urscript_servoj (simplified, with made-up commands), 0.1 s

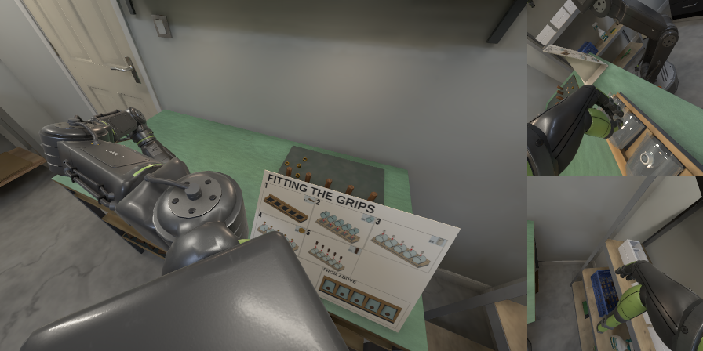R joints 124 40 -81 87 -93 97 -133, 505 -189 505, 0 0 -100, 100 0 0, 96, tips 15 -12 123, 21 106 124, 4 106 125, -13 107 122, -28 104 102. L joints 92 129 -116 53 128 -104 -145, -71 640 103, 3 -6 -100, -41 91 -7, 3, tips 15 -37 124, 24 -53 126, 5 -56 125, -10 -42 58, -21 -41 53. Torso joints 443. Base. Head 66 46. Camera 52 76 613, 28 63 -72, 91 -41 0
right: servoj([2.1601, 0.6927, -1.4145, 1.5243, -1.6185, 1.6892, -2.3155])
right: rq_move(0)
right: set_thumb([0.015, -0.012, 0.123])
right: set_index([0.021, 0.106, 0.124])
right: set_middle([0.004, 0.106, 0.125])
right: set_ring([-0.013, 0.107, 0.122])
right: set_little([-0.028, 0.104, 0.102])
left: servoj([1.6042, 2.2513, -2.0178, 0.9272, 2.2314, -1.8133, -2.5304])
left: rq_move(248)
left: set_thumb([0.015, -0.037, 0.124])
left: set_index([0.024, -0.053, 0.126])
left: set_middle([0.005, -0.056, 0.125])
left: set_ring([-0.010, -0.042, 0.058])
left: set_little([-0.021, -0.041, 0.053])
set_torso([0.443])
set_base([0.000, 0.000, 0.0000])
set_head([1.1523, 0.8037])

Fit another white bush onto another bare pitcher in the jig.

left: servoj([1.6124, 2.2496, -2.0263, 0.9243, 2.2289, -1.8100, -2.5327])
left: rq_move(255)
left: set_thumb([0.015, -0.044, 0.122])
left: set_index([0.023, -0.050, 0.125])
left: set_middle([0.005, -0.052, 0.124])
left: set_little([-0.021, -0.041, 0.052])
set_base([0.000, 0.000, 0.0001])
set_head([1.1504, 0.8034])
